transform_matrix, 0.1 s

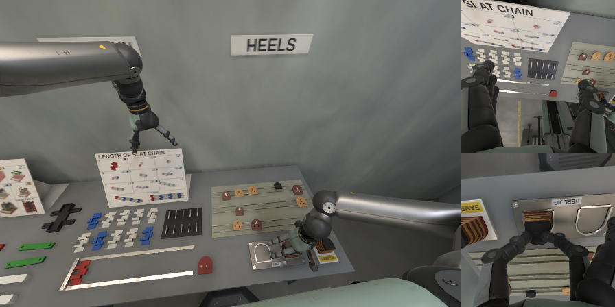R 283 -296 880, 1 -1 -100, 3 100 -1, 15, tips 0 -20 144, 23 100 131, 0 13 144, -23 100 131. L 639 222 1196, 0 0 -100, 0 -100 0, 126, tips 0 76 145, 23 -74 147, 0 -74 147, -23 -74 147. Base. Camera 134 -11 1593, 71 -10 -69, -14 -99 0
right matrix: -0.999 0.033 0.007 0.283 0.033 0.999 -0.005 -0.296 -0.007 -0.005 -1.000 0.880; gripper: 0.015; thumb: 0.000 -0.020 0.144; index: 0.023 0.100 0.131; middle: 0.000 0.013 0.144; ring: -0.023 0.100 0.131
left matrix: 1.000 0.000 -0.001 0.639 0.000 -1.000 0.000 0.222 -0.001 0.000 -1.000 1.196; gripper: 0.126; thumb: 0.000 0.076 0.145; index: 0.023 -0.074 0.147; middle: 0.000 -0.074 0.147; ring: -0.023 -0.074 0.147
base: 0.000 0.000 0.000

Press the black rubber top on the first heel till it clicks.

right matrix: -0.999 0.034 0.003 0.283 0.034 0.999 0.002 -0.297 -0.003 0.002 -1.000 0.883; gripper: 0.000; thumb: 0.000 -0.005 0.139; index: 0.023 0.094 0.136; middle: 0.000 -0.004 0.137; ring: -0.023 0.094 0.137
left matrix: 1.000 0.000 -0.001 0.641 0.000 -1.000 0.000 0.220 -0.001 0.000 -1.000 1.196
